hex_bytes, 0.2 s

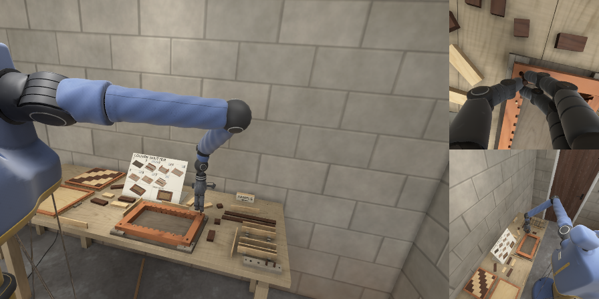R -81 693 1053, 3 100 -4, -5 -4 -100, 0, tips 0 -12 176, 15 9 178, -15 2 175. Base. Camera 790, 3 29 96, 100 -9 0

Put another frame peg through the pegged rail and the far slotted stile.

7AC7B1807800800800FFF800800800800800800800800800800800800
